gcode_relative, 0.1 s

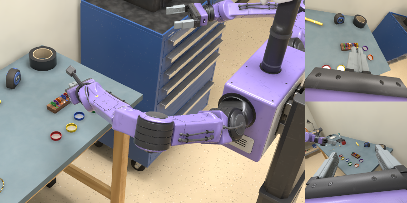R 502 -161 323, 66 75 -7, 75 -66 1, 94. L 611 287 207, 76 -45 -47, -40 -89 20, 3. Camera -290 1329 1305, 38 -67 -64, -83 -55 9

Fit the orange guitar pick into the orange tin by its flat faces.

T2 G91 G1 X12.1 Y-8.9 Z-15.7 A1.7 B1.3 C2.6 S6.5
